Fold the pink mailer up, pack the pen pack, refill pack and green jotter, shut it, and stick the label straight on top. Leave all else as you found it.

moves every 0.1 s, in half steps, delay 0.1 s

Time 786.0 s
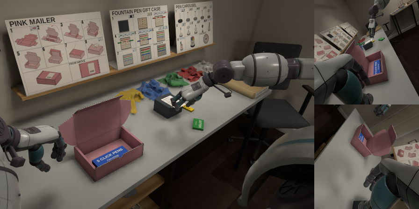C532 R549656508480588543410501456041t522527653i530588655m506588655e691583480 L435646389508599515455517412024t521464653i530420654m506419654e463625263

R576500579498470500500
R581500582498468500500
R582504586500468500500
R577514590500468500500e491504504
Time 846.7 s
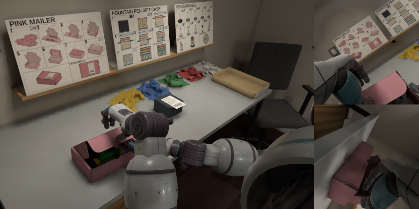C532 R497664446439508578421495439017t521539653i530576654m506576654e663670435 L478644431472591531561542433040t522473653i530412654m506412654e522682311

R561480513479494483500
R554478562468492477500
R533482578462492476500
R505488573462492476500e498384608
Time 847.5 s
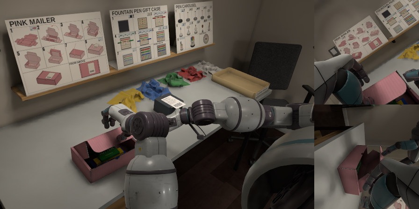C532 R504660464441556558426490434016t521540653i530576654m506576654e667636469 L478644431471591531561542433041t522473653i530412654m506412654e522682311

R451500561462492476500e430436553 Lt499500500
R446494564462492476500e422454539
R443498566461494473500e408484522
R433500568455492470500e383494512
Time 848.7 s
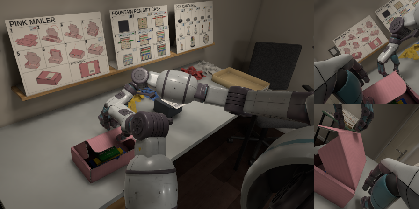C532 R465673475480597484428474436016t521540653i530576654m506576654e600626472 L478644431472591531561542433040t522472653i530412654m506412654e522681311

R484524470500500500500
R493514482
hold
hold
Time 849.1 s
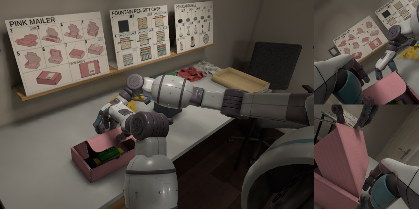C532 R462677469481597483428474436016t521540653i530576654m506576654e596628470 L478644431472591531561542433040t521472653i530412654m506412654e522681311

Lt500501500
L498508500e492498490
L495522497500502500500e480496469
L491536496500504500500e488500461
L490544500e503504468
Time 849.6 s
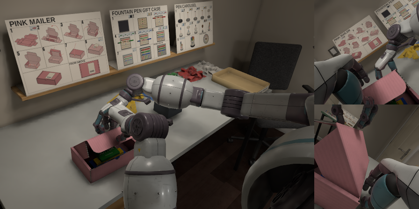C532 R462678470481597483428474436016t521540653i530576654m506576654e596628470 L477647431472591531560542432039t522472653i530412654m506412654e520681306

L490544508e511506478
L489542512t499500500e509504486
L489542514
R500502500i500500501 L489542512
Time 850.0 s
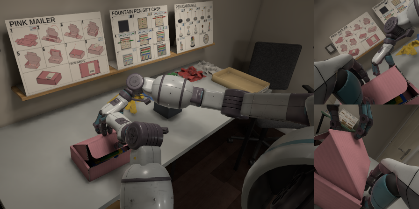C532 R462677469481597483428474436016t521540653i530576654m506576654e596628470 L475654432472591532560542432042t521474653i530412654m506412654e521682303

L492542507m499500500
L500542498t500496500
Ri500499500 L506538493t501490499i500503500m500502500
L505524495t501490499
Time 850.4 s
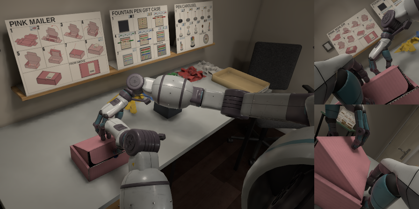C532 R462677470481597483428474436017t521540653i530577655m506576654e596628470 L474662433472591532559542432046t521477654i530411654m505410654e523683300

hold
Ri501498499
hold
L497514504
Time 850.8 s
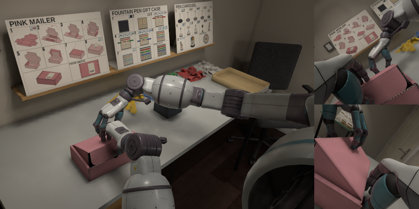C532 R462677469481597483428474436016t521540653i530576655m506576654e596628470 L475662432471590533559544432046t521473653i530408655m506406655e525683298

L494496507
L492486511
L489490514m500504499
L492504511
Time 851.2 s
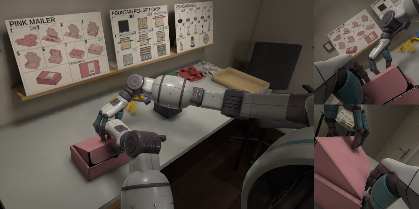C532 R462678470481597482427474436016t521540653i530575654m506576654e596628470 L474660433472590532559543432042t521474654i530412655m506411655e523683302

Ri500501500 L500522500m500501500
L506532493
L503526495t501495499i500501500
Lt501496499i500499500
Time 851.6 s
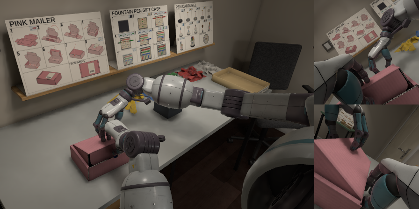C532 R462677470481597483427474436016t521540653i530575654m506576654e596628470 L474663433472590532559543432041t521474654i530413655m506411654e524683300

Ri500501501
Lt500496499m500501500
Lt501493499i500501500
Lt501491499
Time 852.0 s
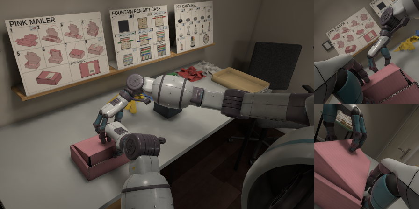C532 R462677470481597483427474436016t521540653i530576655m506576654e596628470 L474664433472590532559543432044t521476653i530412655m506411654e525684299

L502504500496500497500
Ri501501500 L512506492488500489500
L519506488481500482500e483492525
L514508493478500479500e473488539
